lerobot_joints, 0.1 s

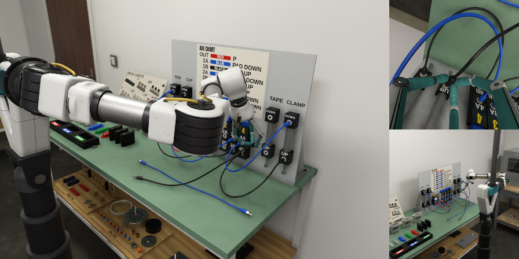R joints 75 70 -78 111 64 -71 -39, 644 -411 201, 45 -4 -89, 11 99 1, 7, tips 0 -17 199, 4 4 197, -6 3 198. Torso joints 493. Base. Camera -223 -933 668, 67 63 -38, 69 -72 1
{"j1.pos": 74.8, "j2.pos": 69.8, "j3.pos": -78.1, "j4.pos": 111.0, "j5.pos": 63.6, "j6.pos": -71.2, "j7.pos": -39.2, "grip.pos": 4, "thumb_x.pos": 0.0, "thumb_y.pos": -17.5, "thumb_z.pos": 198.9, "index_x.pos": 4.0, "index_y.pos": 4.5, "index_z.pos": 197.5, "middle_x.pos": -5.9, "middle_y.pos": 3.0, "middle_z.pos": 198.4, "t1.pos": 493.4, "forward.pos": 0.0, "left.pos": 0.0, "turn_left.pos": 0.0}

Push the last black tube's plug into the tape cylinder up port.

{"j1.pos": 73.3, "j2.pos": 65.2, "j3.pos": -79.1, "j4.pos": 101.4, "j5.pos": 65.8, "j6.pos": -65.3, "j7.pos": -51.7, "grip.pos": 5, "thumb_x.pos": 1.0, "thumb_y.pos": 3.8, "thumb_z.pos": 191.4, "index_x.pos": -5.6, "index_y.pos": -12.8, "index_z.pos": 190.0, "middle_x.pos": 2.1, "middle_y.pos": -11.9, "middle_z.pos": 192.5, "t1.pos": 493.5, "forward.pos": 0.1, "left.pos": -0.1, "turn_left.pos": 0.0}
